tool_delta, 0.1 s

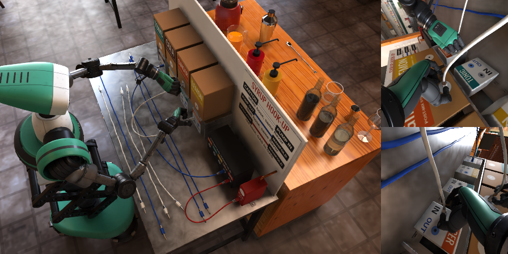R -11 1335 942, 81 53 25, -40 18 90, 16, tips 17 25 107, 17 69 107, 7 44 74, -10 40 65, -22 40 58. L -64 1206 1063, 74 53 42, -40 -17 90, 16, tips 16 -25 106, 17 -69 108, 6 -43 74, -10 -40 65, -21 -39 58. Base. Camera 2192, 0 83 56, 100 0 0

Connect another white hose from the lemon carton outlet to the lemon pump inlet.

R500500500t500500500i500500500m500500500r500500500l500500500 L500500501500500500499t501499500i500500500m500500500r500500501l500500500 B500500500
